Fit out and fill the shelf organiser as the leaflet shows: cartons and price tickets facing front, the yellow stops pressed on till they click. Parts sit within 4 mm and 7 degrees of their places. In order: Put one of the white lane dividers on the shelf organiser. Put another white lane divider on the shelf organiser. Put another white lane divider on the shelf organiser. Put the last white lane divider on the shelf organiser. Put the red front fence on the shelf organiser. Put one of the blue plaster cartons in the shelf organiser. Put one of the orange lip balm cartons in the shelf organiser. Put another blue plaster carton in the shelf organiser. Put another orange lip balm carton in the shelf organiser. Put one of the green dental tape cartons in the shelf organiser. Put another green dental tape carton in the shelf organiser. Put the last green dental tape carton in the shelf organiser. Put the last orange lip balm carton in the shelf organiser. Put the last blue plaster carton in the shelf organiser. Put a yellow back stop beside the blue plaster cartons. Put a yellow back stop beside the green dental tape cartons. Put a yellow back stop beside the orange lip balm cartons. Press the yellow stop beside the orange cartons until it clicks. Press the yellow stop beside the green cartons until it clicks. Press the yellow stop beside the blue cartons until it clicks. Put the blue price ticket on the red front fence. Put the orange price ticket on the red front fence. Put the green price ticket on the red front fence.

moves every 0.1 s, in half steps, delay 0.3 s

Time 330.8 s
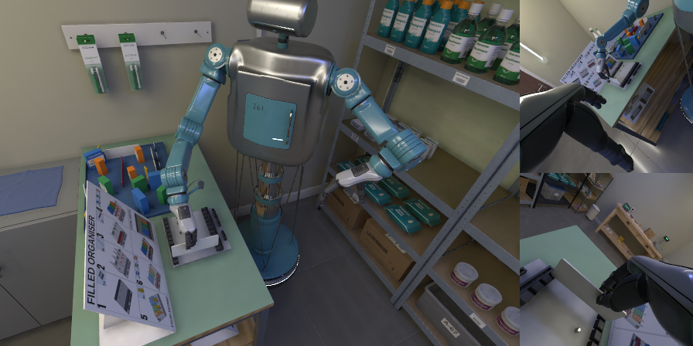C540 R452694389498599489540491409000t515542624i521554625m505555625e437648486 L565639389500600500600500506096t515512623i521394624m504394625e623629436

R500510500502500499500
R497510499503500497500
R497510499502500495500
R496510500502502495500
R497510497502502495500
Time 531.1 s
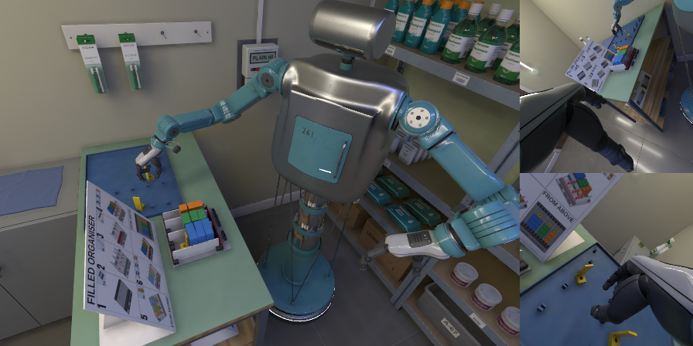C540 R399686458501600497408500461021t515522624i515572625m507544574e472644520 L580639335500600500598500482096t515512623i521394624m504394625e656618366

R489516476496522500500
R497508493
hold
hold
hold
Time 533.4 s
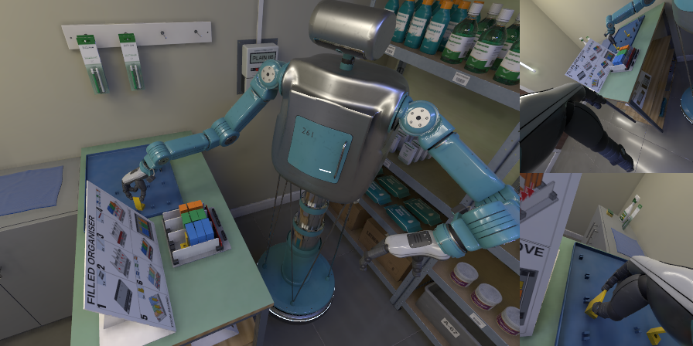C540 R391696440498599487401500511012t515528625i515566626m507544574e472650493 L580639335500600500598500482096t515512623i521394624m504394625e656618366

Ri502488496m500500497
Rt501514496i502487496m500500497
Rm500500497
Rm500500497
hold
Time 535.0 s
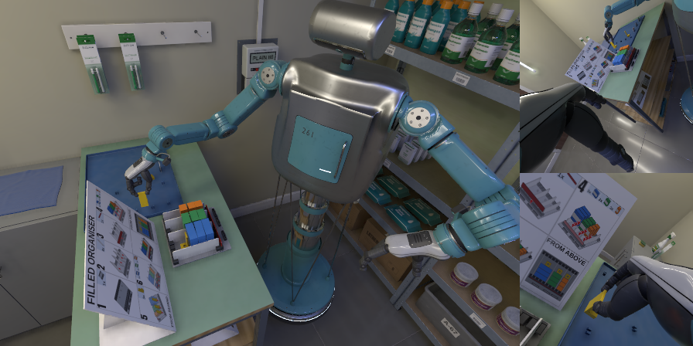C540 R403682432507599486410500457011t515529624i516564625m507545563e469648502 L580639335500600500598500482096t515512623i521394624m504394625e656618366

R562480452498410495500
R562482452498408495500
R560486453498410495500
R560492453500414496500
R553504461500426496500
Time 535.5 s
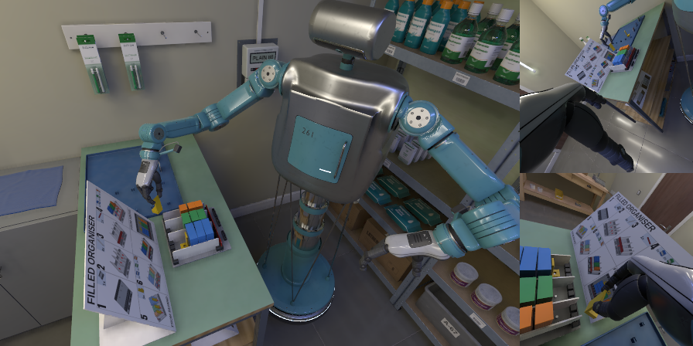C540 R420676420518598495471501404011t515529624i516564625m507545562e461640502 L580639335500600500598500482096t515512623i521394624m504394625e656618366

R538518472499448498500
R521520484499470498500
R508510494
R502504499
hold
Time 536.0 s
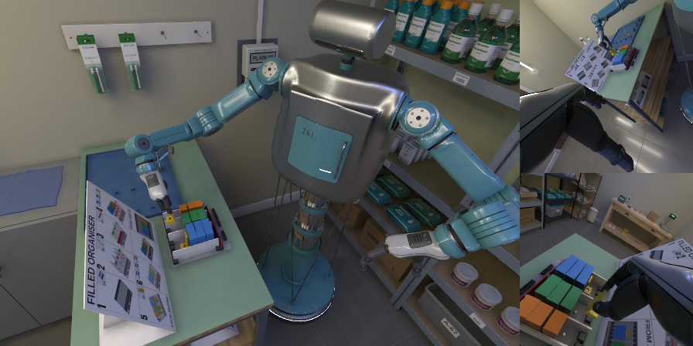C540 R433677410520598507535500406011t515529624i516564625m507545562e457635483 L580639335500600500598500482096t515512623i521394624m504394625e656618366

hold
hold
R508516503501500502500
R516532506502498504500
R522546510
R522552510501498502500
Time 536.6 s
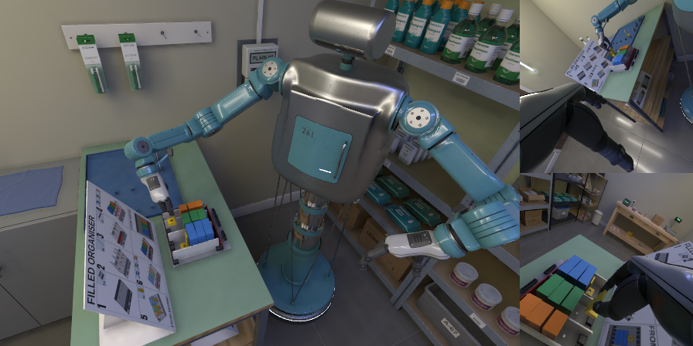C540 R433678410520598508537500407011t515529624i516564625m507545562e457634481 L580639335500600500598500482096t515512623i521394624m504394625e656618366

R517544508
R509532505
R503516503
hold
hold
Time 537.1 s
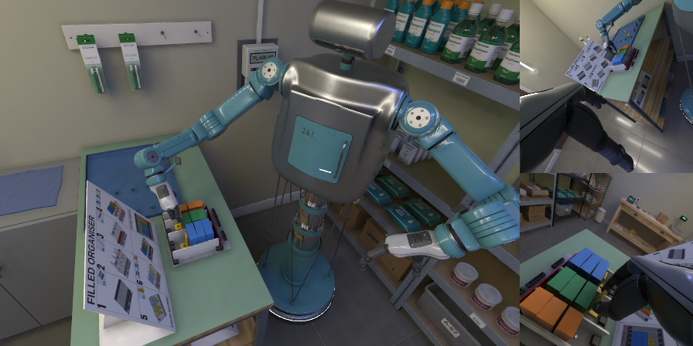C540 R438689412518598509539501408011t515529624i516564625m507545562e460639484 L580639335500600500598500482096t515512623i521394624m504394625e656618366

hold
R499502498
R499508498
R500510500
R500512500
R500512500
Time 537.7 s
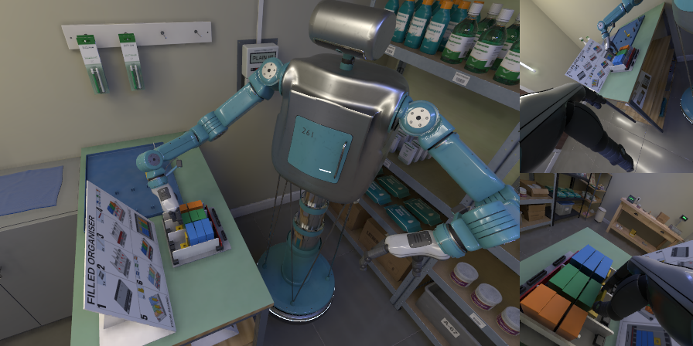C540 R438692412518598509539501408011t515529624i516564625m507545562e461640484 L580639335500600500598500482096t515512623i521394624m504394625e656618366

R500512500
hold
R500504500501500502500
hold
hold
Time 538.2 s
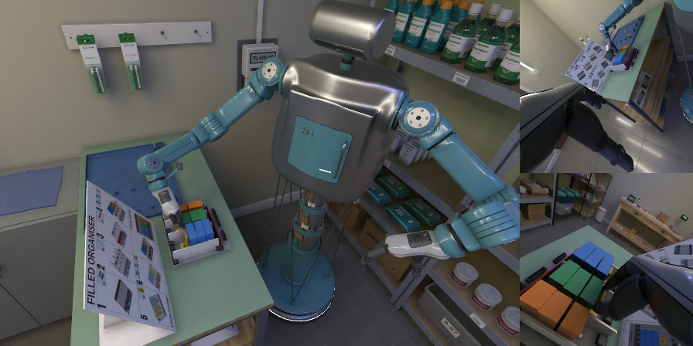C540 R438695412518598509539501408011t515529624i516564625m507545562e462640483 L580639335500600500598500482096t515512623i521394624m504394625e656618366

Rt501509498i501492498
Rt500502500i500498500
Rt500499500i500501500
Rt500499500i500501500
Rt500498500i500502500
Rt500498500i500502500
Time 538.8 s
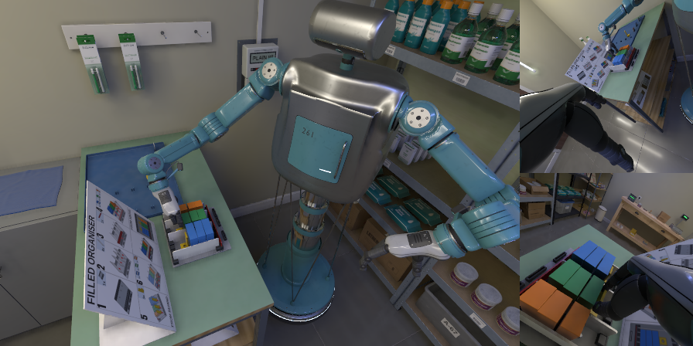C540 R438695412517598509539502408013t515528625i515565626m507545562e462641483 L580639335500600500598500482096t515512623i521394624m504394625e656618366

Rt500497500i500503500
Ri500502500m500499502
Rm500499506
Rm500500507
R500494500m500500506
R500476500m499500506
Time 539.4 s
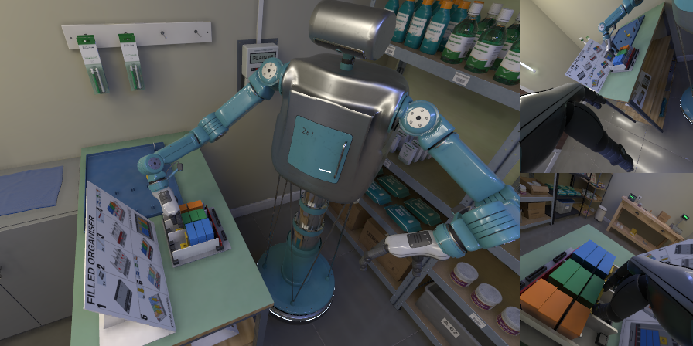C540 R438695412517598509539502408018t515524625i515569625m507545563e462641483 L580639335500600500598500482096t515512623i521394624m504394625e656618366

R495462509500508500500m499500502
R478454530498532501500m500500502
R461460555498556501500m500500502
R450476573500576500500
R443490583500588500500e529510612
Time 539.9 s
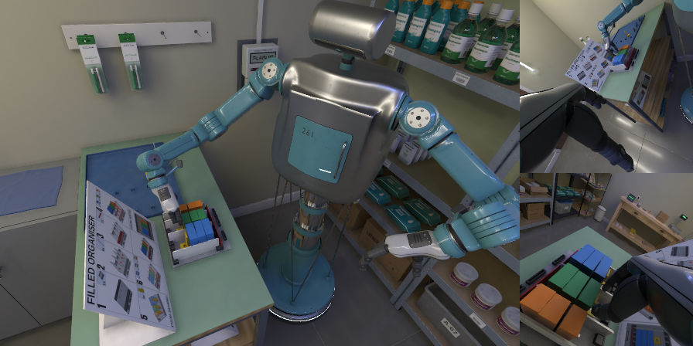C540 R438690413517598509537502407018t515524625i515569625m506544572e461640486 L580639335500600500598500482096t515512623i521394624m504394625e656618366

R440498586499592503500m500500501
R440502586499592503500
R439502584501592502500
R441502584501594502500e550522539
R441502584501594502500e551532516
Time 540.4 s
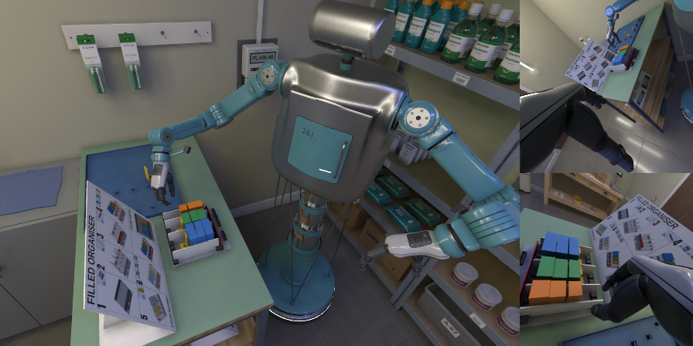C540 R425685432518598496468502405018t515524625i515569626m506544574e466642513 L580639335500600500598500482096t515512623i521394624m504394625e656618366

R442504585503594501500e544534496
R441504584504594500500
R441504584504594500500
R442504581504594500500
R444506580504592500500
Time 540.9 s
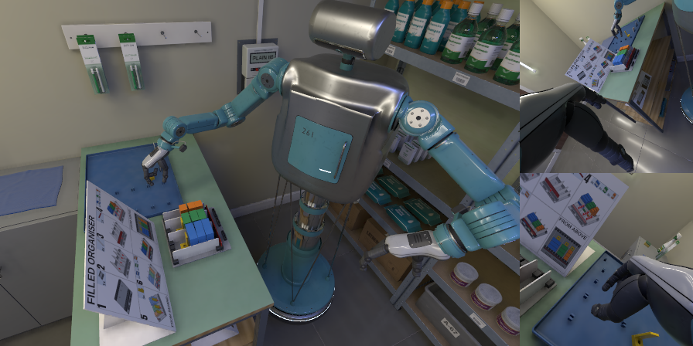C540 R409685454507598484407501463018t515524625i515569625m506544574e478647523 L580639335500600500598500482096t515512623i521394624m504394625e656618366

R443506578504590500500
R449510571504584498500
R462518552504564498500
R477522532504542498500
R491516513502520499500
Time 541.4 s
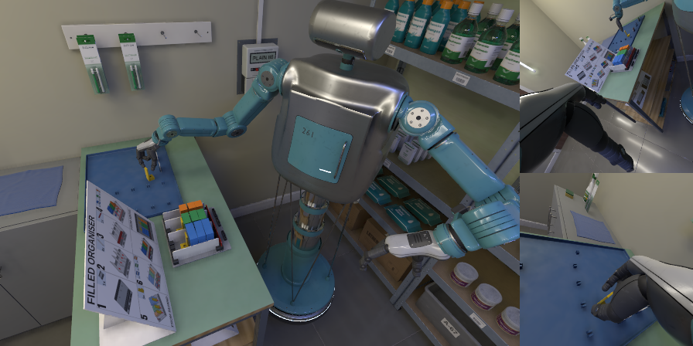C540 R392685477493599486411500546018t515524625i515569625m506544574e479652511 L580639335500600500598500482096t515512623i521394624m504394625e656618366

hold
hold
hold
hold
hold
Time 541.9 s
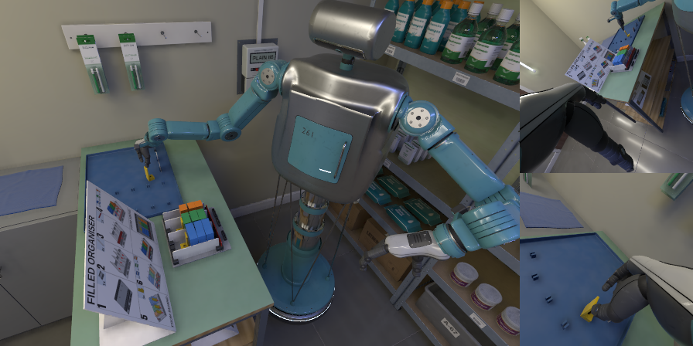C540 R386688486490599490432500573018t515524625i515569625m506544574e475651503 L580639335500600500598500482096t515512623i521394624m504394625e656618366

hold
R499500498
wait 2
R501518502i500501500
R501534502t500497500i500503500
R501538502e503502501
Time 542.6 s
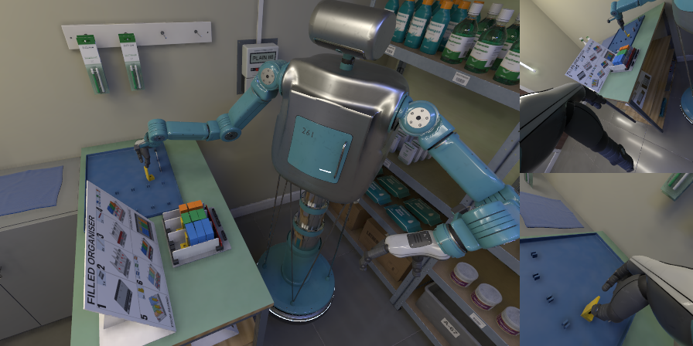C540 R386688485490599490431500573018t515524625i515569626m506544574e474651503 L580639335500600500598500482096t515512623i521394624m504394625e656618366

R500530500t500498500e501500502
R500518500
hold
hold
hold
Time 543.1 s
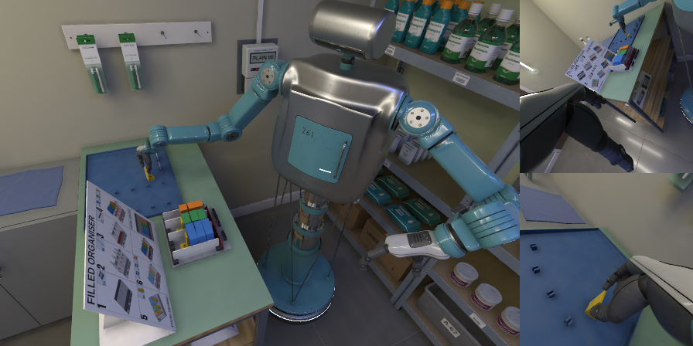C540 R386696486490599490431500573022t515521625i516572626m506544574e475652503 L580639335500600500598500482096t515512623i521394624m504394625e656618366

hold
hold
R498498501
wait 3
Rt500506500i500495500
hold
Rt500506500i500495500
Rt500505500i500495500
